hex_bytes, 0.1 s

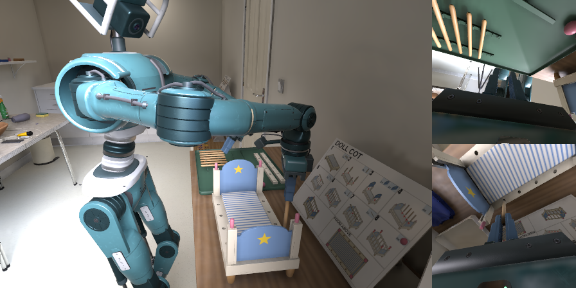R 189 350 554, -1 100 0, 18 0 98, 8. L 41 438 1084, -51 84 -21, 30 -5 -95, 22. Base. Camera 1352, 0 35 94, 100 0 0

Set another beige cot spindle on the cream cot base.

7F580280B800800800FF38117288A286888B876CBC800800800
